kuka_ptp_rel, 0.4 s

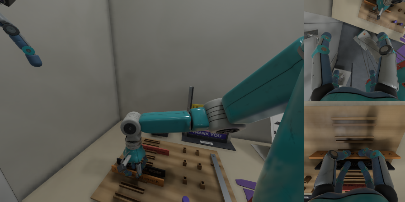R joints 28 35 -44 87 46 -86 58, 418 -257 52, -2 1 -100, 95 -30 -2, 30, tips 0 -21 123, 22 0 123, 0 22 123, -22 0 123. L joints 100 27 -66 86 -78 99 -9, 419 6 465, 0 0 -100, 0 -100 0, 126, tips 0 73 123, 73 0 123, 0 -73 123, -73 0 123. Torso joints 593. Base. Head -46 17. Camera 141 -67 452, 66 -68 -30, -72 -70 0

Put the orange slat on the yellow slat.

R: PTP_REL {A1 -0.21, A2 -0.77, A3 -0.41, A4 -2.03, A5 -0.58, A6 1.51, A7 -0.80}
R: GRIP(15.1)
R: SET_thumb({thumb_x 0.0, thumb_y 7.1, thumb_z 0.1})
R: SET_index({index_x -6.6, index_y 0.0, index_z 0.1})
R: SET_middle({middle_x 0.0, middle_y -8.0, middle_z 0.2})
R: SET_ring({ring_x 6.5, ring_y 0.0, ring_z 0.2})
